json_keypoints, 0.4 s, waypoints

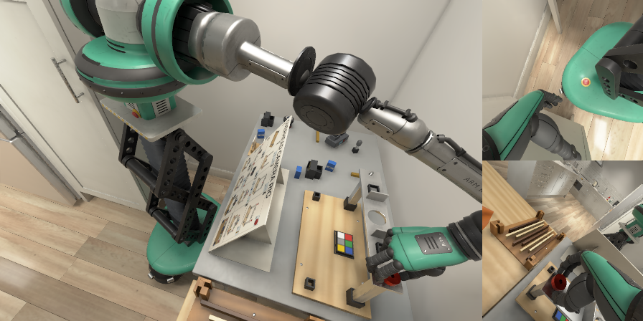R 1 -750 1017, 0 -1 -100, -58 81 -1, 34, tips 15 22 125, 24 70 125, 7 72 126, -10 42 57, -22 42 52. L 70 271 516, -64 5 -76, -74 23 64, 96, tips 15 12 123, 21 -106 124, 4 -106 125, -13 -107 122, -28 -104 102. Base. Camera -311 -604 1484, 54 44 -72, 65 -76 3
{"right": {"points": [0.4, -748.4, 1137.4, 16.3, -771.6, 1017.7, -15.2, -728.0, 1017.1], "thumb": [15.2, 22.2, 124.6], "index": [24.2, 70.0, 125.0], "middle": [6.7, 71.9, 125.7], "ring": [-9.8, 42.2, 57.0], "little": [-22.1, 41.7, 51.8]}, "left": {"points": [147.0, 264.2, 607.7, 27.1, 283.7, 553.0, 112.6, 257.4, 479.1], "thumb": [15.1, 12.1, 123.1], "index": [21.1, -105.7, 124.2], "middle": [4.0, -106.2, 125.3], "ring": [-12.5, -106.9, 121.6], "little": [-28.2, -104.4, 102.2]}, "base": [0.0, 0.0, 0.000]}

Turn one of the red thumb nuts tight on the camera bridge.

{"right": {"points": [-1.1, -748.0, 1136.0, 19.6, -768.7, 1016.3, -21.0, -729.9, 1015.7], "thumb": [15.3, 20.7, 124.5], "index": [24.2, 70.9, 125.0], "middle": [6.6, 72.9, 125.7], "ring": [-9.9, 41.5, 62.7], "little": [-21.1, 38.8, 58.1]}, "left": {"points": [147.0, 263.9, 607.9, 27.1, 283.5, 553.2, 112.5, 257.1, 479.3], "thumb": [15.0, 12.0, 123.1], "index": [21.1, -105.6, 124.2], "middle": [3.9, -106.2, 125.3]}}
